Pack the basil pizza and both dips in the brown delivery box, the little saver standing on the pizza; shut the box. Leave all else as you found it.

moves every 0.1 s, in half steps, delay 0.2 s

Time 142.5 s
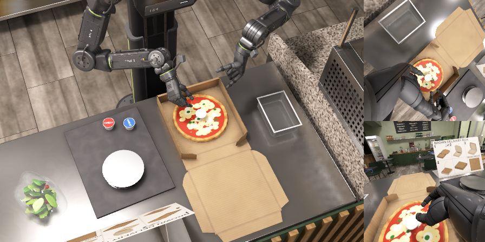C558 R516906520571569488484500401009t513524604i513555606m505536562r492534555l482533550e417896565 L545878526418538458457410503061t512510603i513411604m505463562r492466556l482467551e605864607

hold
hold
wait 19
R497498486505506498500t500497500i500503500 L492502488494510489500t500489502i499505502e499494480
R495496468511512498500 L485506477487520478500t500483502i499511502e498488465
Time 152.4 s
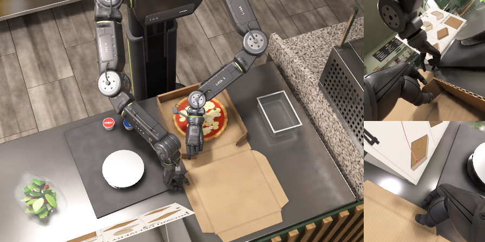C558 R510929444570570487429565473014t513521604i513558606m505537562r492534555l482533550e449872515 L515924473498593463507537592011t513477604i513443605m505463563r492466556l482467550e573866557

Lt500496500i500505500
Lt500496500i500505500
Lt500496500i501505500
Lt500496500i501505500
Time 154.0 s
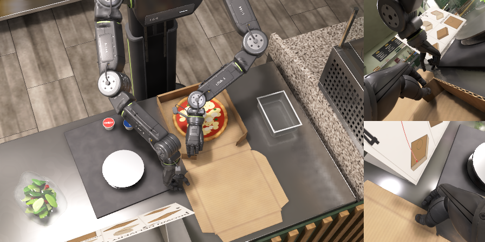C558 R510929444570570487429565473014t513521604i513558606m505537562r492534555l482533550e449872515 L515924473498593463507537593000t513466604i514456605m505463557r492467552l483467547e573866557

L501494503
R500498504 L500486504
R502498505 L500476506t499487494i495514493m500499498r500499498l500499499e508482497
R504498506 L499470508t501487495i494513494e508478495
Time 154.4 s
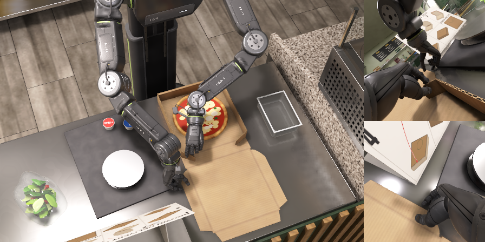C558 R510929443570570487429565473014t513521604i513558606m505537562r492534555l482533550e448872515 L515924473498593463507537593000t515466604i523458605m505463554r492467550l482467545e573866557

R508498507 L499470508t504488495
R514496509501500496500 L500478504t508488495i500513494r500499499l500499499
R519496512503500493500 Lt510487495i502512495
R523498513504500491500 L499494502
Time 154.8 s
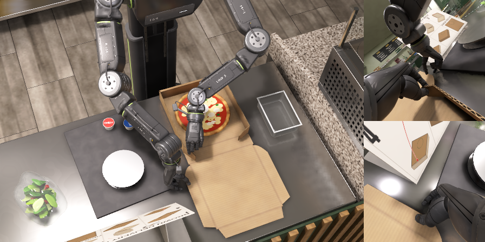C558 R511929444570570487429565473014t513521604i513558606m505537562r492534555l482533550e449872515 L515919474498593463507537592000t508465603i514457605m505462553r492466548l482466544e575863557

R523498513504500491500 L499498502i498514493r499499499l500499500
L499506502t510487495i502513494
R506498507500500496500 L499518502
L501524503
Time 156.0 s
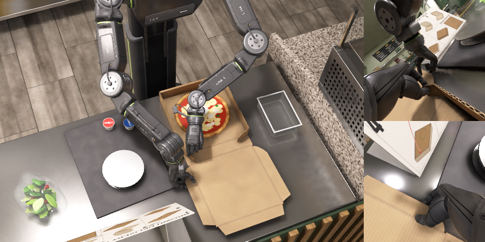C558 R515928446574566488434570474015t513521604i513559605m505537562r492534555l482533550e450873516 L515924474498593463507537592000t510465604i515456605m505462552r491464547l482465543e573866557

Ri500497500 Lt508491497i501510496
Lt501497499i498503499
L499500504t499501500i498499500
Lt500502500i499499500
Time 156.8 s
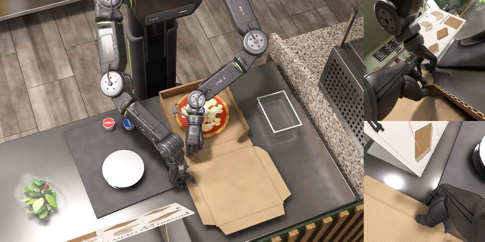C558 R515929446574566488434570474014t513521604i513558606m505536562r492534555l482533550e451873516 L515924474498593463507537592000t509467604i516454605m505462552r491464547l482465543e573866557

Lt503510500i498490500m500500506r500503504l501502505
Lm500500505r500501504l500501503
Li499499500m500500505r500500503l500500502
Lt500500501m500500502r500500502l500500501
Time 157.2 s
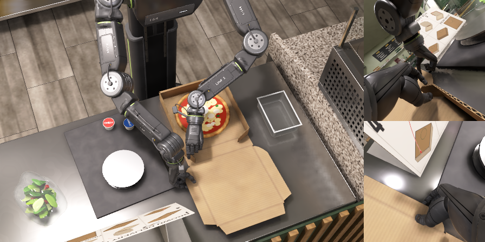C558 R515929446574566488434570474013t513521604i513557605m505536562r492534555l482533550e451873516 L515924474498593463507537592013t512478604i514443605m505463558r491466551l482467546e573866557

Lm500500502r500500502
Ll501500501
Ri500498499 Lr500500502l501500501
Lm500500501l500500501
Ll500500501
Lm500500501r500500501l500500501
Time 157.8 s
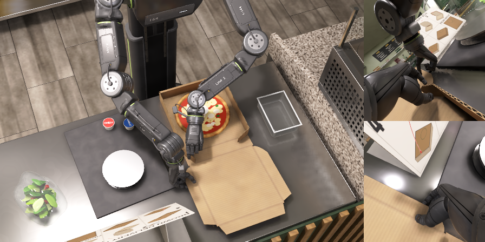C558 R515929446574566489434570474014t513521604i513557605m505537562r492534555l482533550e451873516 L515924474498593463507537592013t512479605i513442605m505463561r491466554l482467548e573866557

Ri500499500 L503498503
L513502511499496502500
L524506522499492502500
L530510529500488500500e520506514
L531510531500488500500
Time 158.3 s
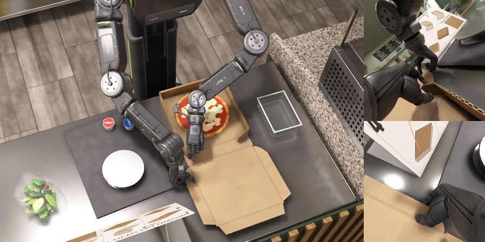C558 R515929446574566489434570474014t513521604i512558605m505537562r492534555l482533550e451873516 L516924475498593463505538593013t512479605i513442605m505463562r491466556l482467550e574866558

L522510538
L513508545500494500500
L500506549
L489502551
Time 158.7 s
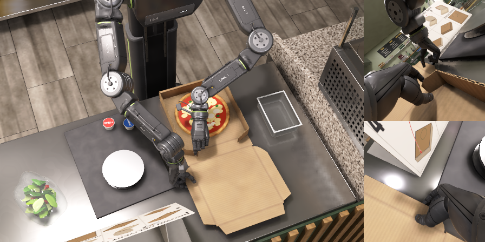C558 R515929446574566489434570474014t513521604i512558605m505537562r492534555l482533550e450873516 L521926480500593462500538593013t512479605i513442605m505463562r491466556l482467550e578868561

L478500547e502506505
Ri500498500 L469500542
L463500531i499501500
L461500524
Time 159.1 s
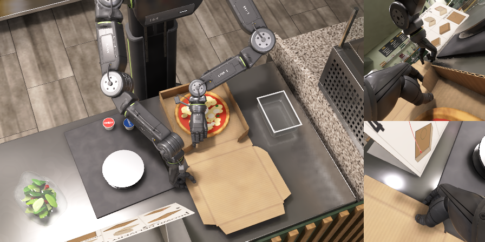C558 R515929446574566488434570474014t513521604i512558605m505537562r492534555l482533550e450873516 L519927489500593462499538593014t512479605i513442605m505463562r491466556l482467550e581870564

L462498515
Ri501497500 L467498509i500501500
L477498504
L492492503
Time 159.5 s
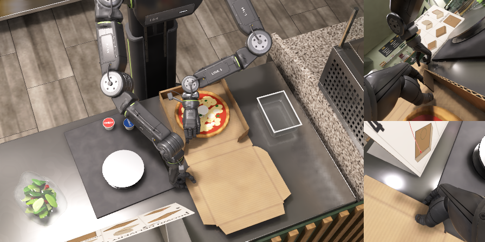C558 R515929446574566488434570474014t513521604i512558605m505537562r492534555l482533550e451873516 L513927492500593462499538593013t512479605i512442605m505463562r491466556l482467550e578872563

L510470502
L527450497499498502500e528468500
Ri500498499 L540448485498488510500e529470503
L544460474497478520500
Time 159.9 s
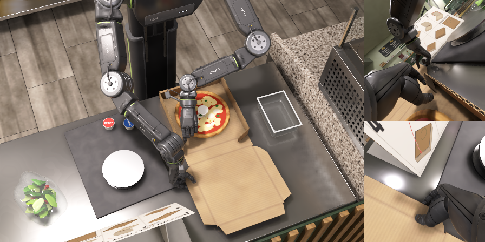C558 R515929446574566489434570474014t513521604i513557606m505537562r492534555l482533550e451873516 L512924492500593463498537593013t512479605i512442605m505463562r491466556l482467550e577872562

L543478465496470526500
L540492462497468531500
Ri499498500 L540498462497466531500
Ri499499500 L540500462497466531500
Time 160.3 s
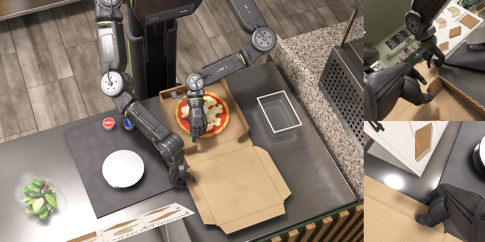C558 R515929446574566488434570474014t513521604i513557605m505537562r492534555l482533550e451873516 L519918487494592461482537591013t512479605i512442605m505463562r491466556l482467550e581869563

L540500462495464530500e490516503
L540502464495464530500e489514502
L538502463495464530500e485514499
L538502463495466530500
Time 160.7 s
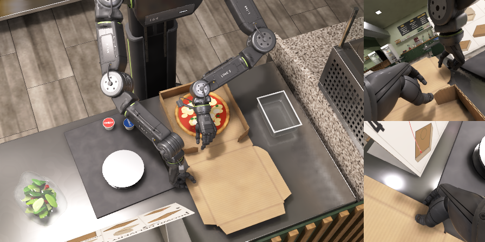C558 R515929446574566488434570474014t513521604i512557605m505537562r492534555l482533550e451873516 L526918480485589457456533584013t512479605i512442605m505463562r491466556l482467550e581872565

L538500463495466530500
L538500463495466530500
L538500463495464530500
Ri501499499 L538500463495464530500
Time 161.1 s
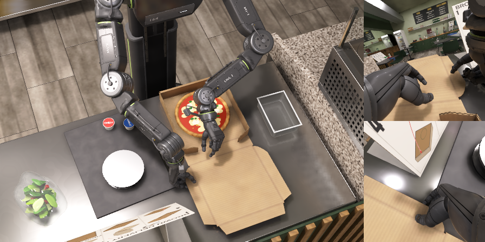C558 R515929446574566488434570474014t513521604i512557605m505537562r492534555l482533550e451873516 L532919472478585451434524571013t512479605i512442605m505463562r491466556l482467550e578875565

L538502463497464531500
L537508465497466531500e473502487
L534526468496468528500
L530546473496474522500
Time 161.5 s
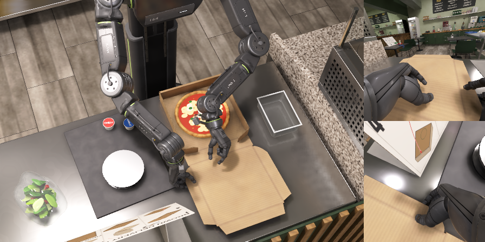C558 R515929446574566488434570474014t513521604i513558605m505537562r492534555l482533550e451873516 L539919465474579445417510554013t512479605i512442605m505463562r491466556l482467550e574877564

L517562483497482514500
Ri500498500 L507566494
L501556503
R500496506i500497500 L500542506
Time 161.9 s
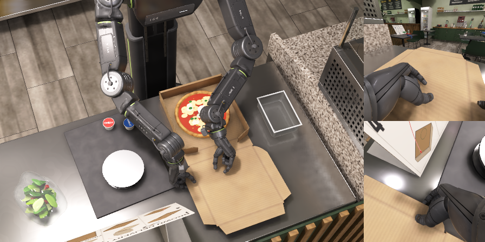C558 R515929446574566488434570474014t513521604i513558605m505537562r492534555l482533550e451873516 L544927460472574439409500541013t512479605i512442605m505463562r491466556l482467550e568879563

R503494510 L500528506i500499500
R506494511i500495499
R508494514i499493499 L499526502t496501500
R511494515i499491499 Lt494501500i497500501
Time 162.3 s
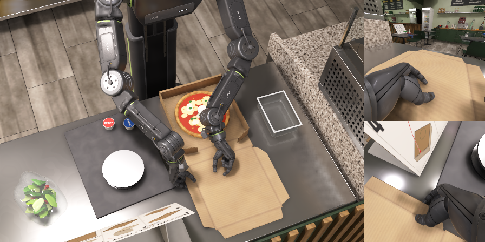C558 R515928447575566488434570474016t513521604i513562606m505537562r492534555l482533550e451873516 L544931460472573438409500541013t516478605i515443605m505463562r491466556l482467550e565881563

R513492518i499489498 Lt496495499i498503500
R515492516i500487498 Lt497487496i499511497m500500497r500500498l501500498
R516490515i500485497 Lt498480493i500517494
R517486513i501483497 Lt498484495i500514496r500500497
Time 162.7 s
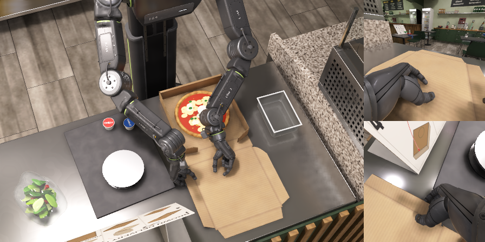C558 R516927449574566488434570474018t513521604i512565606m505537562r492534555l482533550e450874516 L544931460473573437409501541013t517478605i515443605m505463562r491466556l482467550e565882563

R518482513i501481497 Lt499494498i500510497m500500497l500500498
R519480512i502480497 Lt498516505i498493503m500500503r500500502l500500501
R522480510i503479496 Li497492503r500500502
R524482511i503476495 Lt497519505i496491504l500500502
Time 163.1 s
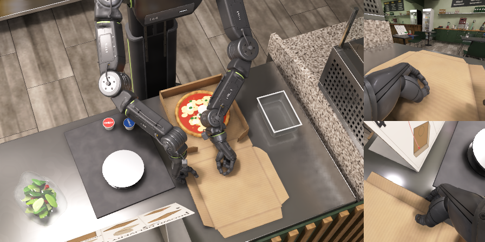C558 R518926450574566488433570474018t513521604i511566606m505537562r492534555l482533550e449874516 L545932459474573437408502540000t515462599i515449602m505463558r492466553l482467547e565882563

R526484510i504474494 Lt496517503i496492503r500500501
R529488509i504473494 Lt495515503i496492503l500500501
R531492510i504473493 Lt495513501i496492502
R531494510i503476493 Lt493511501i495491502
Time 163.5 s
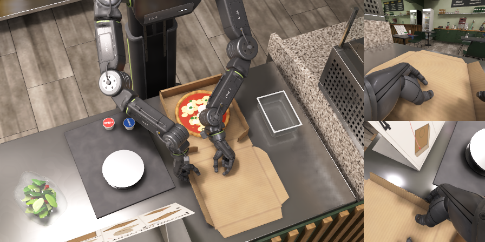C558 R519924451574566488433570474017t513521604i512563606m505536562r492534555l482533550e450873516 L544931460474573437409502540009t516476604i514445605m505463562r492466555l482467549e565882563

R529496509i502478493
R529498509 Lt492508500i494490501
R529500509
R529504509i503484494 Lt492506500i495489500
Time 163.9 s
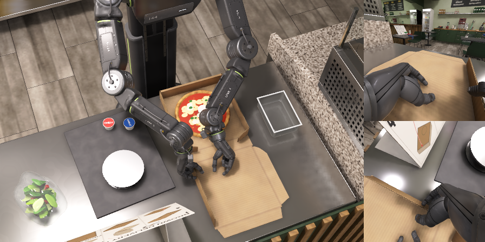C558 R522923453574566488433570474013t513521604i513556605m505536562r492534555l482533550e452873516 L544931460474573437409502540014t515481605i513445606m505463562r492466555l482467550e565882563

R525510507i501493497 Lt492505500i495489500
R518514503i498511504
R518516503i497518506 Lt491504500
R516520502i497521506e513498501 Li495489501
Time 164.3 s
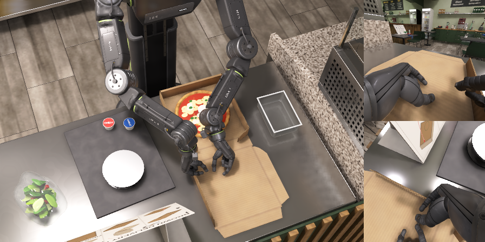C558 R526923454574566488434570474004t513521604i516538599m505536561r492534555l482533550e455873516 L543931460473573437409501541015t515481605i513444605m505463562r492466555l482467550e564881563

R515526501i497523506m500500501 Lt490504500
R513532501i497525505m500500501 Li494490500
R511536500i497528504
R509540499i496531504m500500502 Lt489505500i494491500
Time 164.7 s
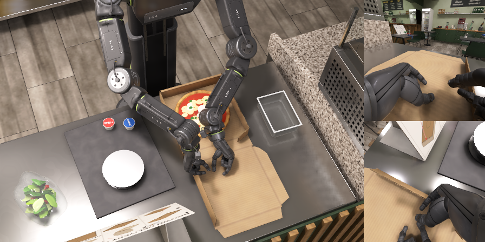C558 R529923455574566488433570473006t513521604i515542602m505536562r492534555l482533550e457872516 L543931460473573437409501541015t514480605i513442605m505463562r492466555l482467550e564881563

R505542498i496534503
R503544497i496538503
Ri496541502m500501502 Lt488505500i494492501
Ri496542501
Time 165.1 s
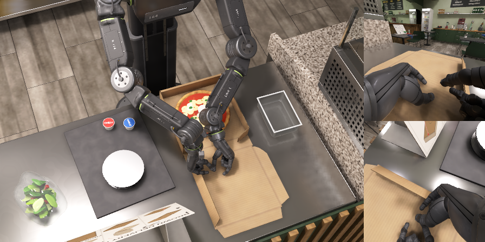C558 R532925456574566488433569472006t513521604i515542602m505536562r492534555l482533550e460872517 L543931460472573437409501541015t514480605i513441605m505463562r492466555l482467550e564881563

Rm500501500 Lt487503499
R486508491i497530499m500500499 L503520499
R479486488 L502494501e512490496
R469464486i497530499 L502462501t488502498
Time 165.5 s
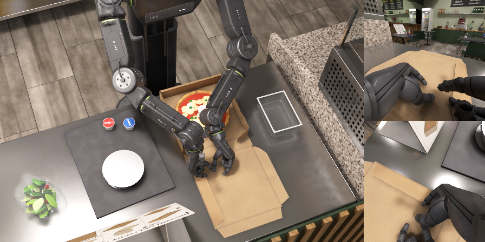C558 R532928456575566488434570473013t513521604i513555604m505537564r492534555l482533550e461873518 L543931460472573437409501541015t514481605i512443605m505463562r492466555l482467550e564882563

R463442484i497524498 L503430499
R460428487i498514498e453472478 L499414502t499499499i500505499
R468432494i500494501e461466479 L497434507t508497501i502508499
R477450500i502479502e476470484 Lt509497501i501508499
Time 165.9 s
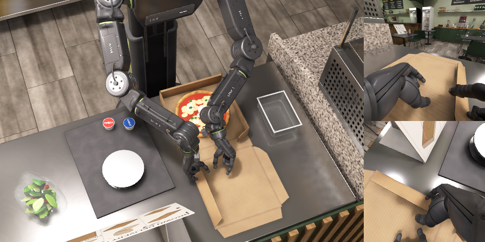C558 R527921453574566488434570475026t513521604i510582604m505537563r492534555l482533550e455873516 L544924459473574439409500541022t502483603i511433607m505463562r492466555l482467550e568879562

Ri503477501e493482491 Lt507498501i501504499
R496490500i502484500
Ri501492500 Lt502499500
hold
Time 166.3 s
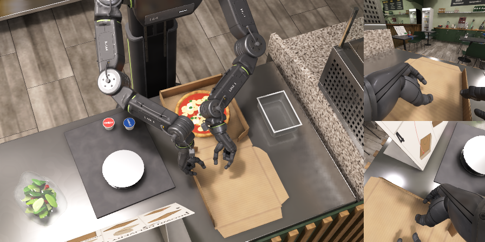C558 R523913452574566488434570474017t513521604i512563605m505537563r492534555l482533550e449868513 L543918460473574439409500541015t511480605i512442605m505463562r492466555l482467550e571877562

hold
hold
hold
hold
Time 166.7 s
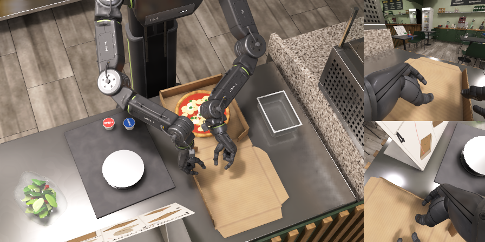C558 R523913452574566488434570474014t513521604i513558606m505537563r492534555l482533550e449868513 L544918460473574439409500541014t513479605i513442605m505463562r492466555l482467550e571877562

hold
R497488501
R495480502e498486493 L499500504
R495480502
hold
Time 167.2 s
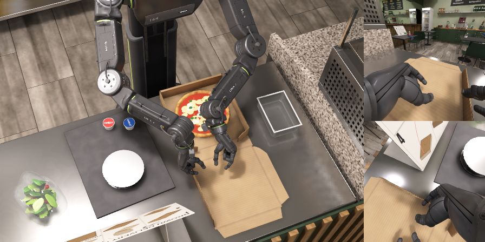C558 R523912452574566488434570474014t513521604i513558606m505537563r492534555l482533550e448867513 L544918460473574439409500541014t513479604i513442605m505463562r492466555l482467550e571877562

hold
hold
hold
R510498512492488505500e504486495 L511494504502496505500
R520496520483476511500e502482494 L523490507505492510500
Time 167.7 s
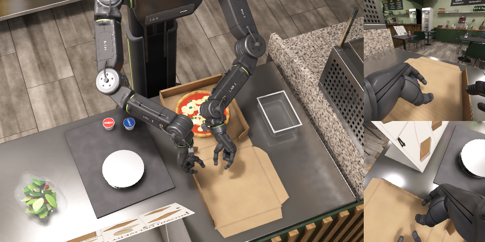C558 R523910452574566488434570474014t513521604i513558606m505537563r492534555l482533550e447866512 L543918460473574439409500541014t513479604i513442605m505463562r492466555l482467550e571877562

R528494528477468515500 L531486510507490515500
R529494530475464514500 L534486511507488515500
R529496530475464514500 L534486511507488515500
R529496530475464514500 L533486508507488515500
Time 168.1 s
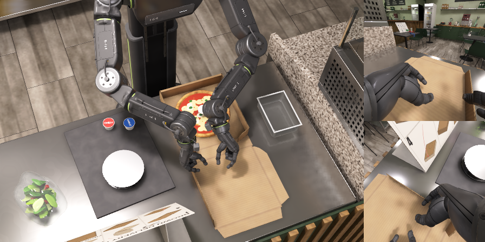C558 R525910455572569491434564461014t513521604i513558606m505537563r492534555l482533550e447864511 L546917460471574440407494537014t513479604i513442605m505463562r492466555l482467550e573876563

R529496530475464514500 L533488508507488515500
R529494530475464514500 L533486508507488515500
R528494532475464516500 L532486510507488515500
R528494532475464516500 L532486510507490515500e517486500
